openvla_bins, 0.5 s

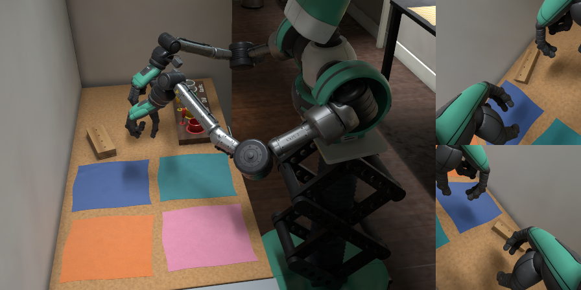R -241 -136 1689, 1 83 56, -88 28 -39, 40, tips 14 19 125, 24 74 125, 7 74 125, -10 40 66, -22 39 59. L -224 -36 1536, 2 83 55, 98 9 -18, 32, tips 15 -23 124, 24 -70 125, 6 -70 125, -10 -40 66, -21 -39 59. Base. Camera 1763, -1 -83 -56

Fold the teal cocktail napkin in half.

128 128 128 128 128 128 105 128 128 128 128 128 128 128 128 128 128 128 128 128 128 128 128 128 128 128 128 128 85 128 128 128 128 128 128 128 128 128 128 128 128 128 128 128 96 212 128
